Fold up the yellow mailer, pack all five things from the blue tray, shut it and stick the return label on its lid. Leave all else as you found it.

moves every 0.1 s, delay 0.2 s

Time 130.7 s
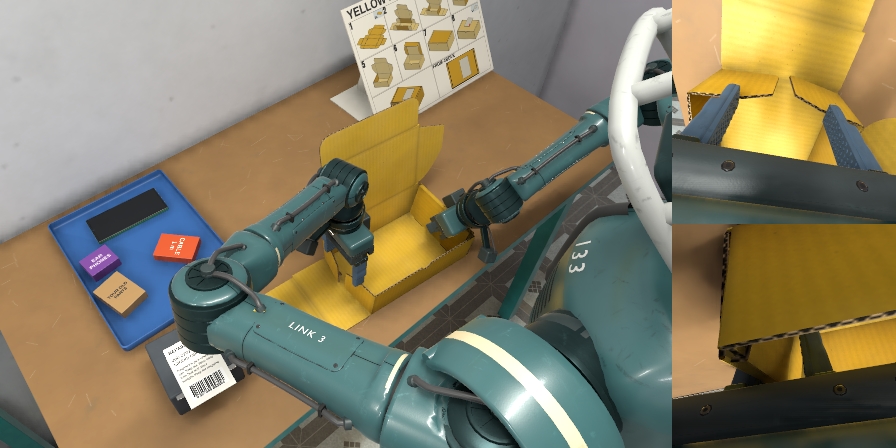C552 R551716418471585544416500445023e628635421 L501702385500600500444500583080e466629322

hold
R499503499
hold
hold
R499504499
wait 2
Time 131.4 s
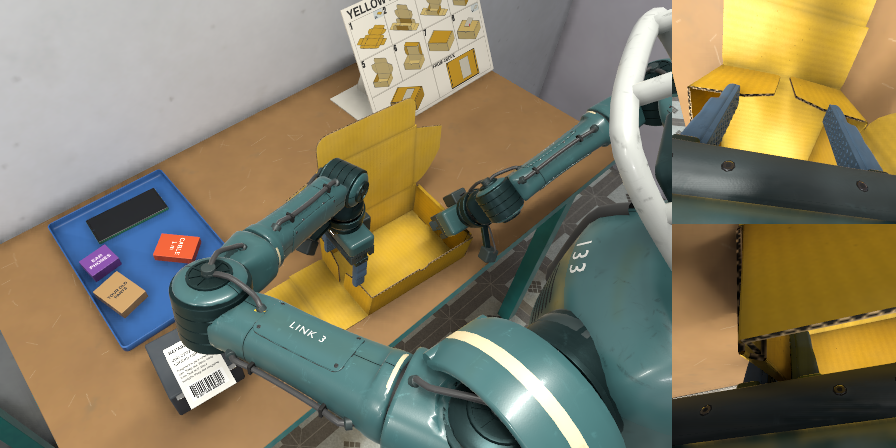C552 R551716418471585544417500445012e628635421 L501702385500600500444500583080e466629322

R499508499
R499512499
R500516499
R500518499
R500521499
R500523499e494509498
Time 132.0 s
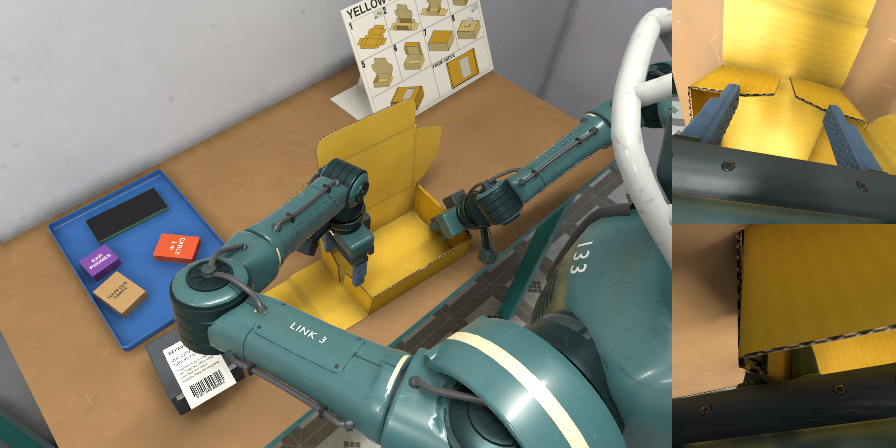C552 R551717418470584545417500445012e628636421 L501702385500600500444500583080e466629322

R500523499
hold
hold
hold
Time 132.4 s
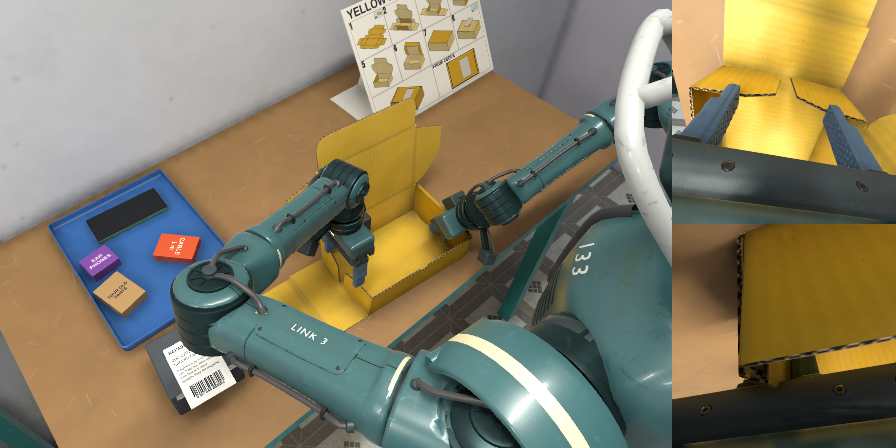C552 R551718418471585544417500445012e627636421 L502702384500600500444500583080e466629322

R499511501501500501496
R499501502
R498499502
hold
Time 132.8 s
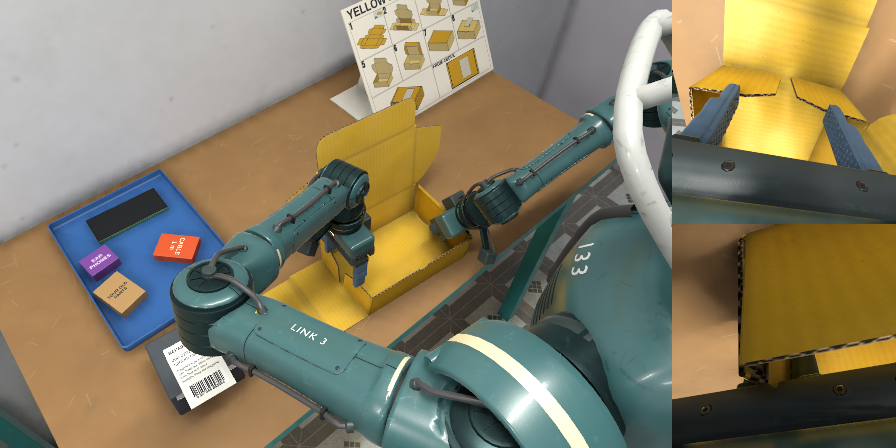C552 R551718418472586543417500445011e628636421 L502702384500600500444500583080e466629322

R498500501503500501500
hold
hold
hold
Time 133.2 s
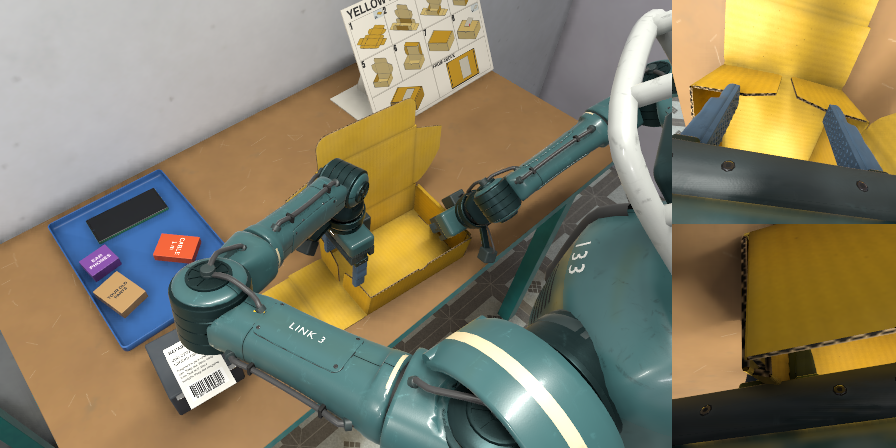C552 R551718418472586542417500445009e628636421 L501702385500600500444500583080e466629321

R499503501
R499506501
R499510501
R499513500
R500516500
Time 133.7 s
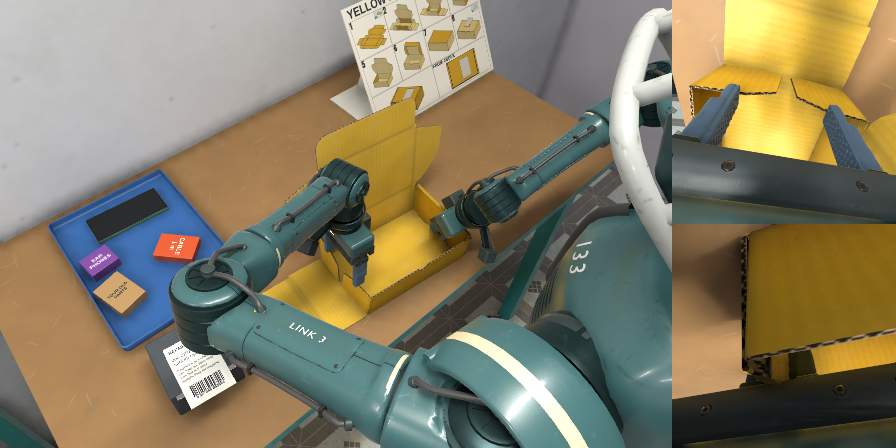C552 R551718418472586542417500445009e628636421 L501702385500600500444500583080e466629322

R500519500
hold
hold
hold
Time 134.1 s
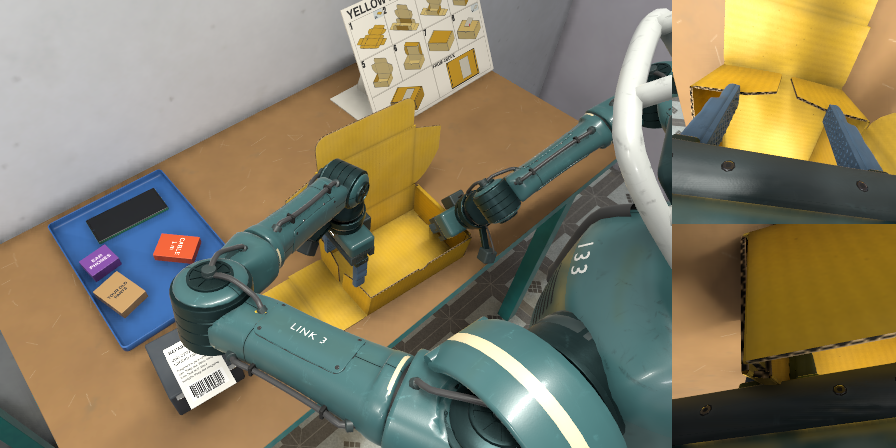C552 R551718418472586543417500445009e628636421 L502702385500600500444500583080e466629322

hold
hold
hold
R500519500502500501503
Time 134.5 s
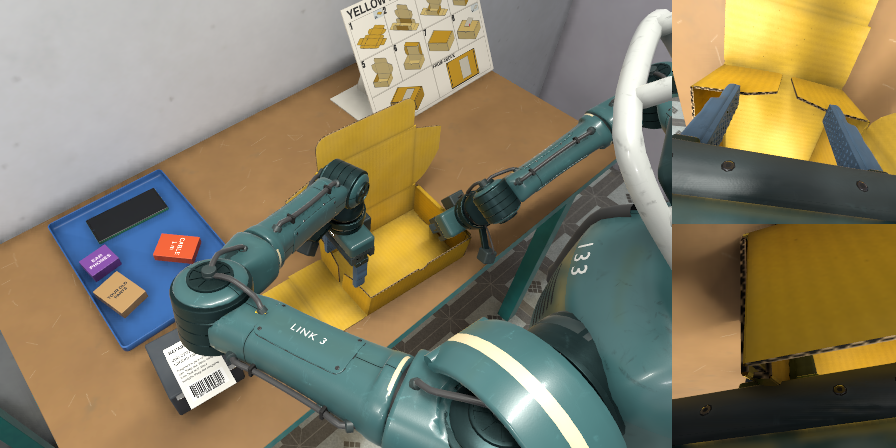C552 R551719418472586543417500445009e628636421 L502702384500600500444500583080e466629322

hold
hold
hold
R501518501
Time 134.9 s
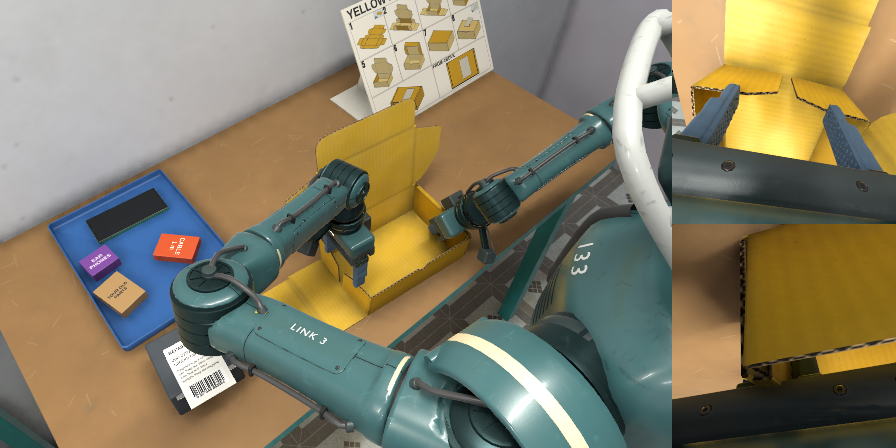C552 R551719418472586542417499444012e628636421 L502702384500600500444500583080e466629322

hold
hold
hold
hold
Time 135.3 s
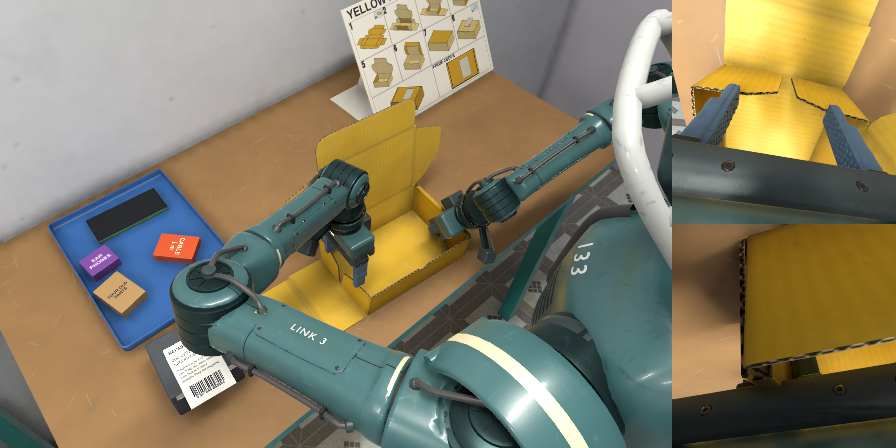C552 R551719418471587541417499444012e628636421 L502702384500600500444500583080e466629322

R500509501504501501495e495504499 L498488499500493500460
R499502502 L497476497500485499460
R498501501 L494482497500477499460e495488494
R499501503 L492495497499472500460
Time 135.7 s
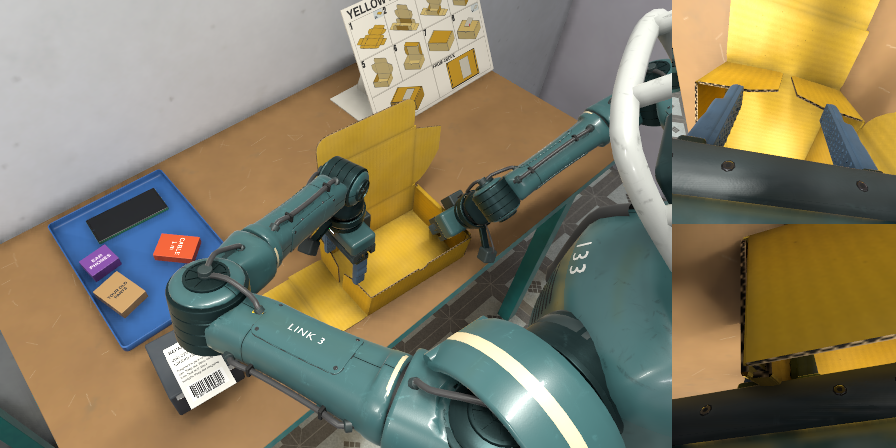C552 R551719418472587541417500444010e627635421 L501698384500600500438500578069e465628321

R509502509 L491501498499470500460
R518502516 L491502499499468500460
R523503519 L491502499500468500462
R523503518 L490503497500469500500
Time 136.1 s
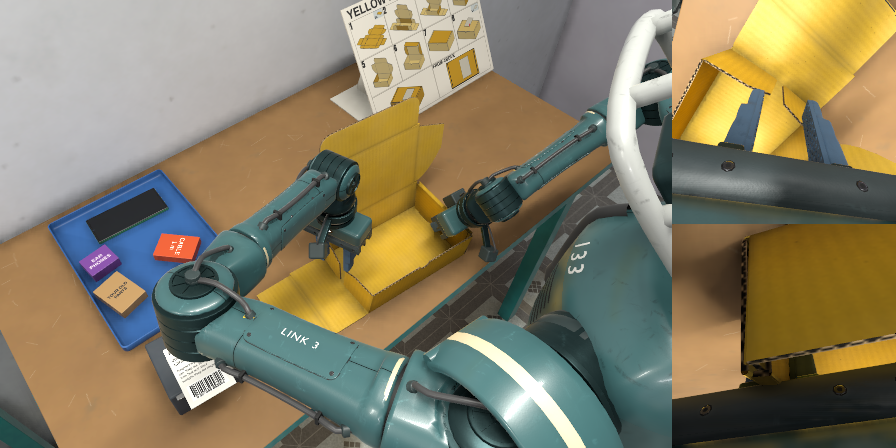C552 R553718420472586543417500445009e629635421 L498695382500600499411500545033e463625318

R515505512 L485507492499469500500
R506507505 L479512488499469500500e493504483
L473517483500469500500e491503477
L470520480500469500500
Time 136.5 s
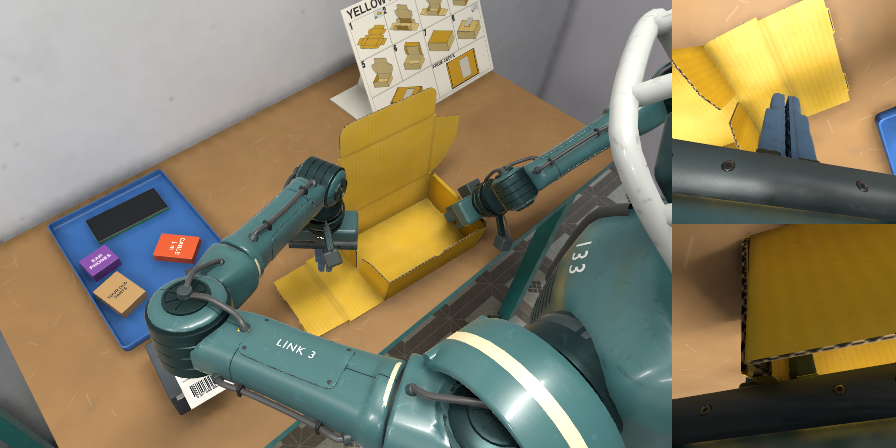C552 R560718425471586543417499445009e638634421 L492697380500600499400500498000e462627314

L468522479500469500500
L470520481500471500500
L482512488500482500500
hold
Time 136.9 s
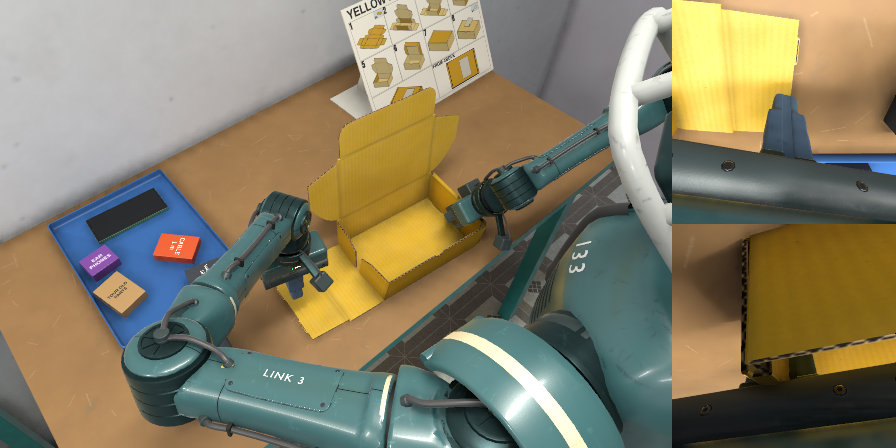C552 R560718425472586542416500445009e637633421 L479706371500600500412500452000e458630303

hold
hold
hold
hold
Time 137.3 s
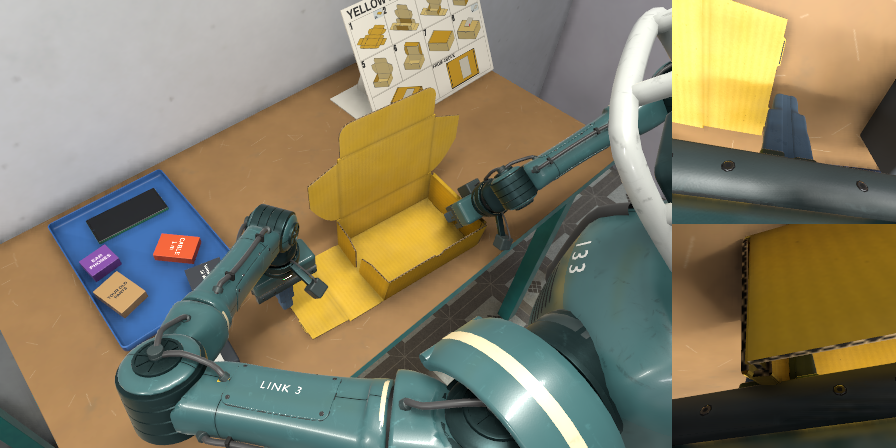C552 R560718425472586542416500445009e637633421 L476708369500600500418500443000e457631299

hold
L500501502
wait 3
L497520502499501500500
L494537504
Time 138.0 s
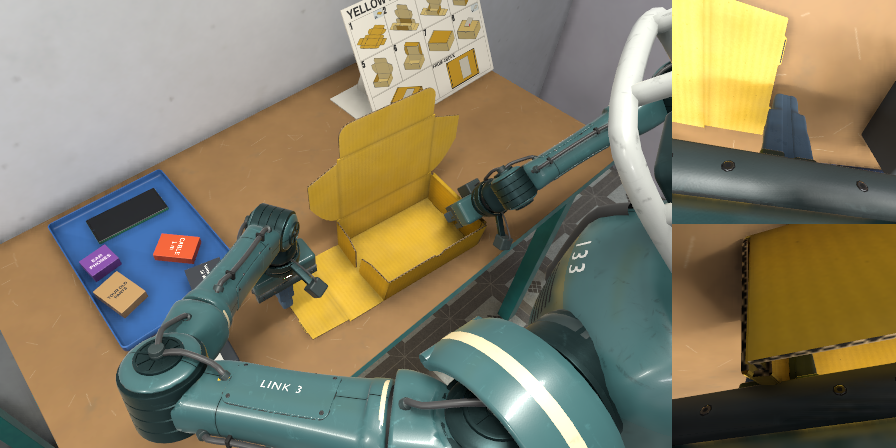C552 R560718425472586542416500445009e637633421 L476708369500600500418500443000e457631300

L496532503500501500500e505513508
L499517502e502504504
L504506503
L508503506
